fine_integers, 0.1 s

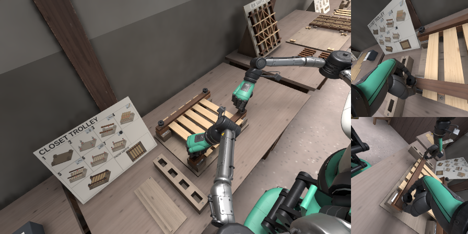R 526 -108 133, 1 -1 -100, -11 99 -1, 21, tips 15 22 124, 15 72 126, 7 43 74, -10 40 66, -22 39 60. L 530 232 131, 0 -1 -100, -81 -58 1, 20, tips 15 -22 124, 15 -72 125, 7 -43 74, -10 -40 66, -21 -39 59. Base. Camera 277 510 758, 54 -41 -73, -69 -72 -10
52638,-10759,13258,-1659,31253,-92,2072,1492,2171,12421,1494,7158,12573,654,4329,7378,-979,4005,6571,-2169,3939,5960,52989,23175,13145,27815,-14308,79,2048,1494,-2201,12429,1482,-7176,12510,662,-4322,7351,-1025,-4015,6590,-2129,-3905,5869,0,0,0

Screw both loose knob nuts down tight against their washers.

52679,-10652,13213,-8537,30191,-13,1316,1489,2631,12421,1494,6458,12573,650,4340,7401,-982,3950,6533,-2149,3940,5965,52993,23210,13178,30324,-7966,-49,1400,1493,-2671,12429,1481,-6809,12510,659,-4334,7374,-1028,-4014,6591,-2090,-3914,5901,-10,4,0
